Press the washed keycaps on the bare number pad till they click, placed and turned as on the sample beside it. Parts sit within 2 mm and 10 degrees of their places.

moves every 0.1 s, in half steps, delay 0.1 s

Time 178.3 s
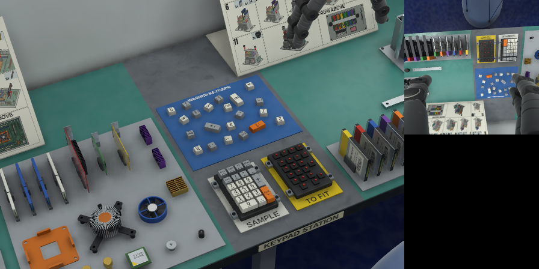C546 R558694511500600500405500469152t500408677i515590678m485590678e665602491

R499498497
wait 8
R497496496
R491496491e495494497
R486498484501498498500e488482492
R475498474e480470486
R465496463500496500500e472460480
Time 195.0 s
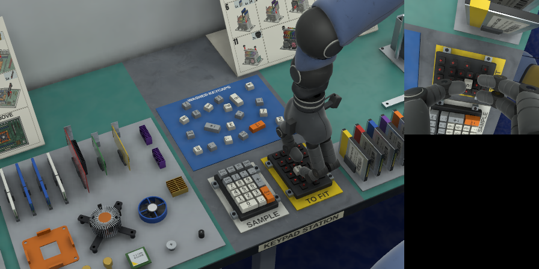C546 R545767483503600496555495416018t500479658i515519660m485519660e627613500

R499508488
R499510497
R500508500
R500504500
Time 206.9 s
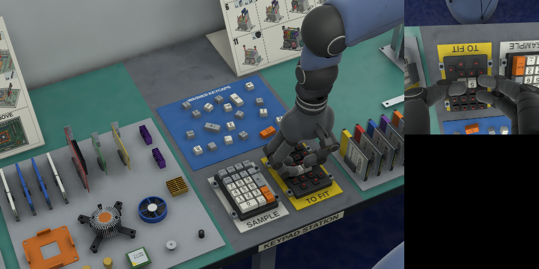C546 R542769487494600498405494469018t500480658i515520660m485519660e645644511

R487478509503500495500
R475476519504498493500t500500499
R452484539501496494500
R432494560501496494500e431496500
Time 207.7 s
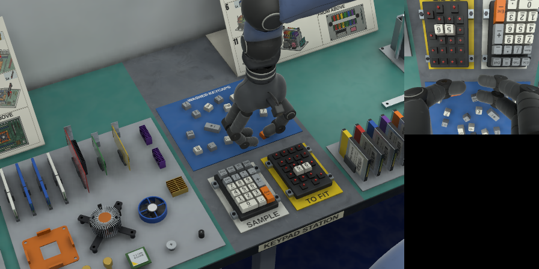C546 R519764508501600499407501464018t500479659i515520660m485519660e623640510

R408500591504494502500e410514489
R408508588504494502500
R409516585
R412520584504496502500
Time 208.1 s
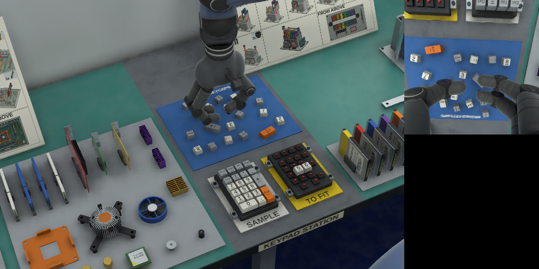C546 R496766530501600499408500460018t500479659i515520660m485519660e597644506

R419522574504494502500e393538472
R429522563504494500500e398538468
R449514544e426534475
R472508524e459522484
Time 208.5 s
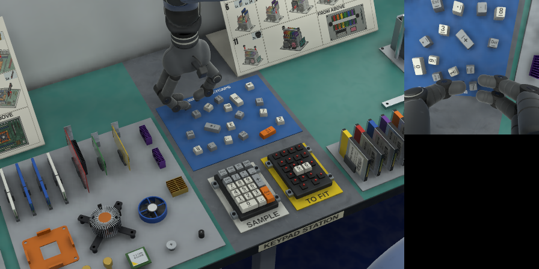C546 R481771544501600499410501457018t500479659i515520660m485519660e576652499

R490502511504500502500
hold
hold
hold
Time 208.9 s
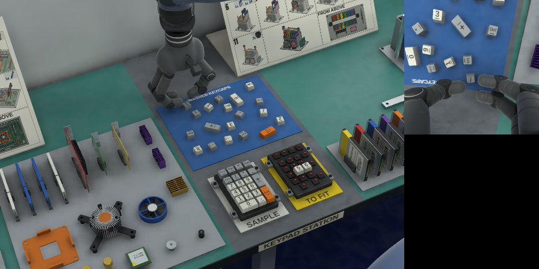C546 R480772545501600500410501456018t500479659i515520660m485519660e574652498

R498504499500498500500
R500510500500496500500
R499516497
R499516497
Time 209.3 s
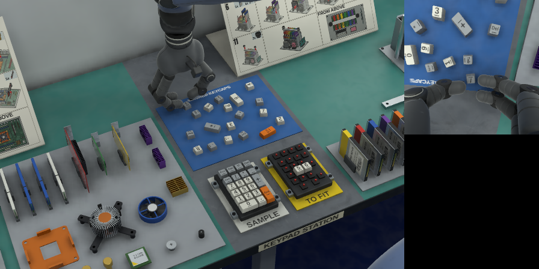C546 R479774546501600500411501455018t500479659i515520660m485519660e574654498

R499510497
hold
hold
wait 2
Rt500505500i500496501m500495501
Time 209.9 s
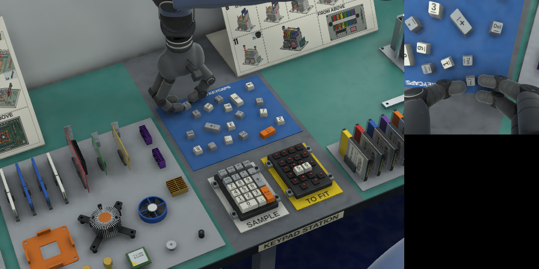C546 R479776546500600500411501455018t500479659i515520660m485519660e574655499

hold
Rt500505500i500495500m500495500
Rt500504500i500495500m500494500
Rt500503500i500495500m500494500
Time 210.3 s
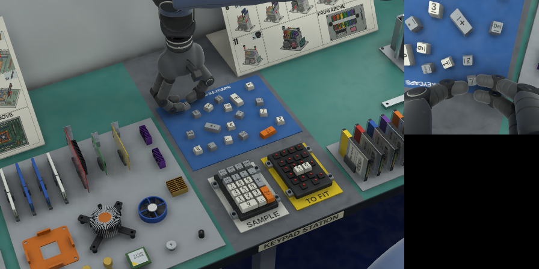C546 R479776546500600500411501455009t500483659i515516660m485514660e574655499

Rt500498500i500500499m500495500
Rt500500499i500498499m500499499
Rt500502498i500497498m500499499
Rt500505497i500495498m500498498
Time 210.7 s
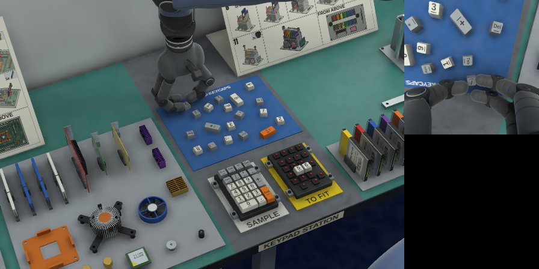C546 R479776546501600500411501455007t500483659i515515660m485510660e574655499

Rt500505498
hold
R500494496
R502488496
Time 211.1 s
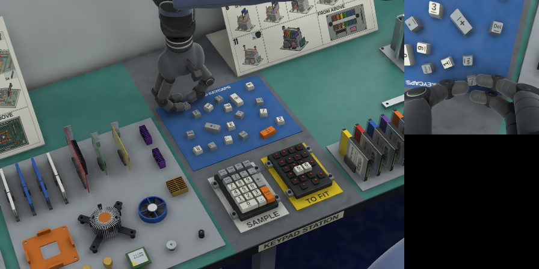C546 R480775546500600500411501455006t500484659i515516661m485508659e574655499

R501480498
R498470499
R504464493
R514464485
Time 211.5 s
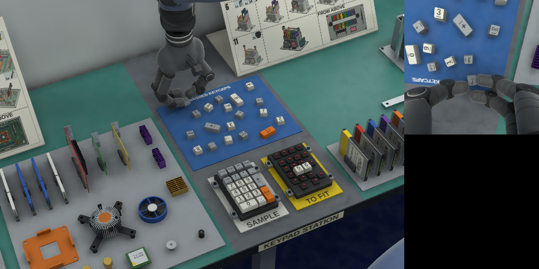C546 R480771546500600500411500455006t500484659i515516661m485508659e575652499

R534470468500504500500
R556476450500506500500
R576484431498508499500e593474528
R592488414498510499500e607474528
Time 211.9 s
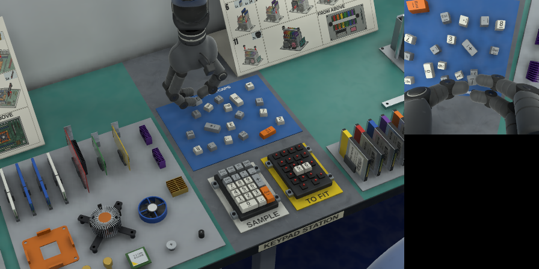C546 R492765535500600501409501459006t500484659i515516661m485508659e592644504

R598492405498510499500e608486526
R600496405498510499500e609496523
R604500406496512498500e605500518
R604504411496512498500e600502514
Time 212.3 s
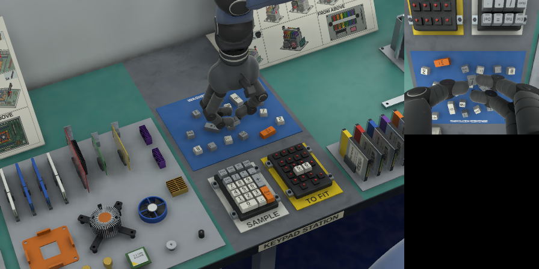C546 R514764516500600502406500466005t500484659i515516661m485508659e617641509

R600506415496510498500e589504508
R588506421496508498500e578506505
R567504437496506498500
R543504459497504496500
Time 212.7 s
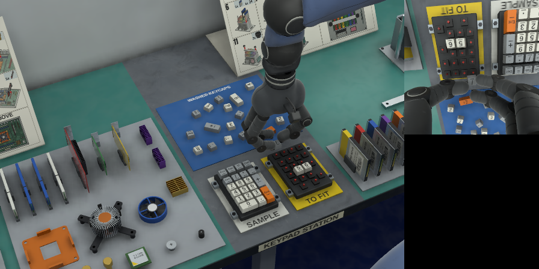C546 R532765501499600501404500472005t500484659i515516661m485508659e632640511

R520504477499502497500
hold
hold
R499498497498500499500
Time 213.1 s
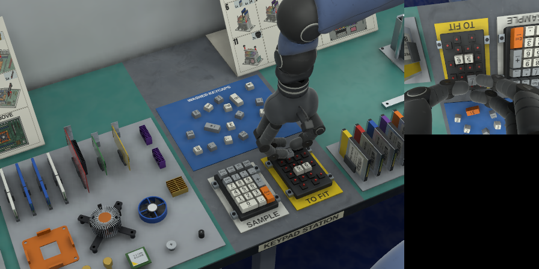C546 R537766497500600501404501473005t500484659i515516661m485508659e637641511

hold
R501500498
R502504496
R502506496
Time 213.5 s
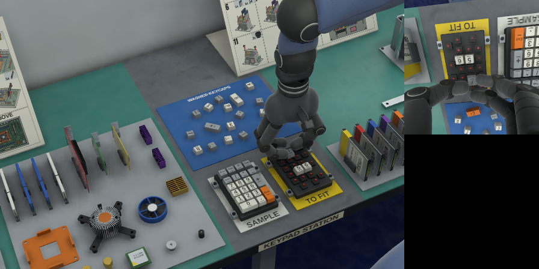C546 R537767497501600500404501473005t500484659i515516661m485508659e637642511

R500508496
R499508497
R499510497
R499506497
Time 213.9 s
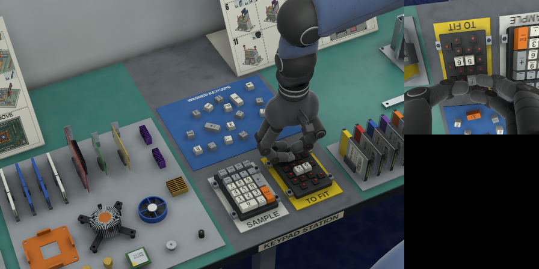C546 R537769497501600500404501473005t500484659i515516661m485508659e637643511

R499502497
hold
hold
R499502497
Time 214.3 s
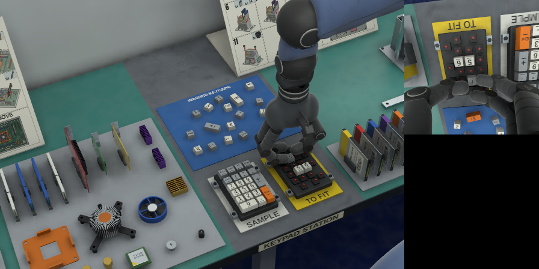C546 R537770497501600500404501473005t500484659i515516661m485508659e637644512

R499506497
Rt500503498i500494496
hold
hold
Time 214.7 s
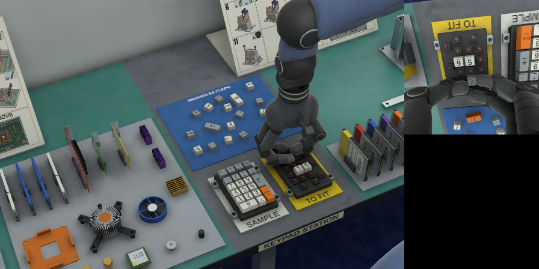C546 R537770497500600500404500473006t500484659i515516660m485508659e637644512

Rt500502500i500497499
R501500498t500500501i500500501
Rt500499500i500502500m500502500
R501498498t500497500i500503500m500503500
R499494497t500495500i500505500m500505500
R497488496i500505500m500509501
R499480497i500501500m500509501
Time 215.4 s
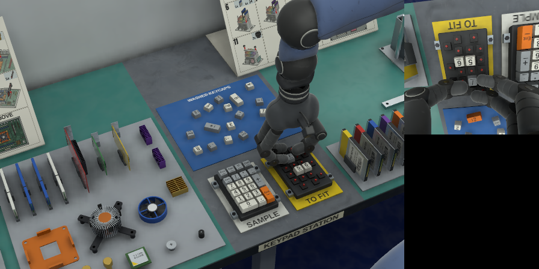C546 R537770497501600500404501473011t500481659i515518660m485510658e637644512

R498478499
R498484499
hold
hold
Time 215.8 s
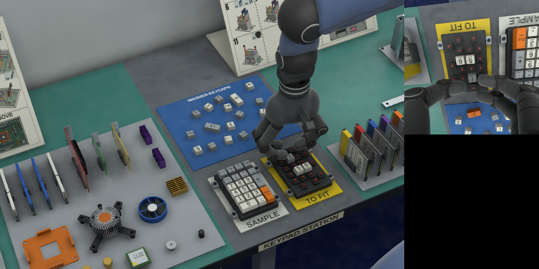C546 R537767497500600500404500473018t500479659i515520660m485519660e637642511

hold
R497498510e498496499
R497500528500498500500
R498502559500494500500
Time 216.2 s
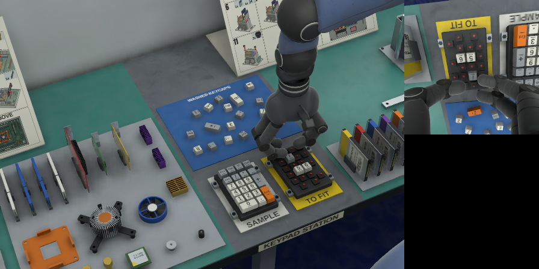C546 R537767499501600500404501473018t500478659i515520660m485519660e637642511

R499508584500490500500
R497512597502490501500e499508502
R497514592502490501500
R497512570
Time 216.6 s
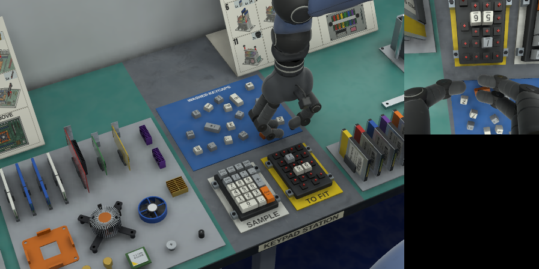C546 R537769518500600500406500467018t500478659i515520660m485519660e637643511

R498508541503496499500
R500502518
hold
R499498497
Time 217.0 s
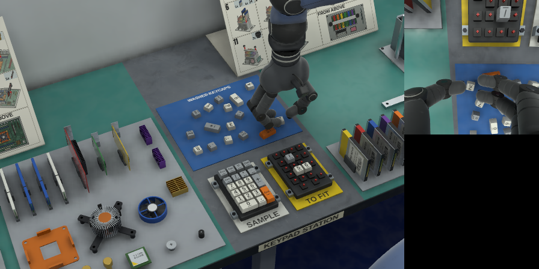C546 R536771526501600500407501464018t500478659i515520660m485519660e636644512

hold
hold
R497506501
R498514504
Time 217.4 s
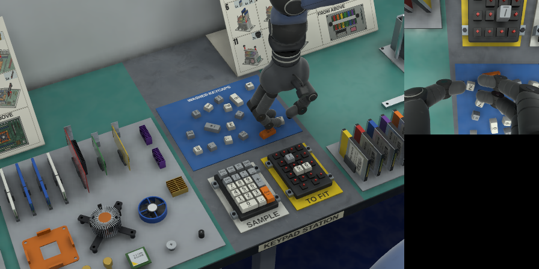C546 R536771526501600501407501464018t500478659i515520660m485519660e636644512

R498516504
R499514502
R498508499
Ri500501501
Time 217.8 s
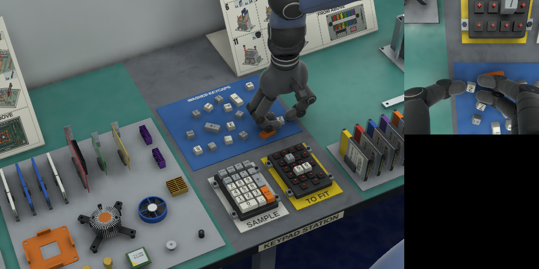C546 R536775528501600500407501464018t500478659i515518659m485519660e635647512

hold
Ri500502502
Ri500503502
hold
Ri500503503
Ri500503503
Ri500503503
hold
Ri500504503
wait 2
R499502497500502500500
R500504496i500504502
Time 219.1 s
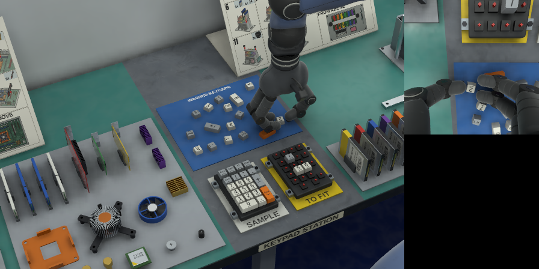C546 R536775528500600500407500464018t500478659i515519660m485519660e635647512

hold
hold
Rt500505500i500498502m500496501
Rt500506500i500496501
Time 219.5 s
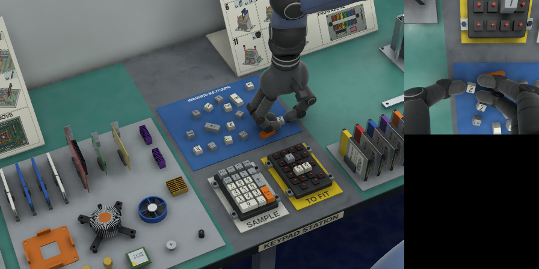C546 R536775528500600500406500465017t500479659i515519660m485519660e636648512

Rm500495501
Rt500504500i500496501m500495500
Rt500499500i500496501m500499500
Ri500496501m500499499
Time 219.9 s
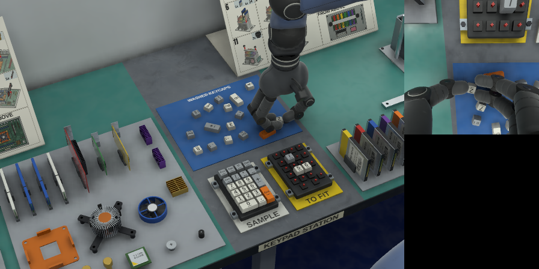C546 R536775527500600500406500465009t500484660i515514659m485516661e636648512

Ri500496501
Ri500496501
Ri500496501
Rt500502499i500501501m500498499
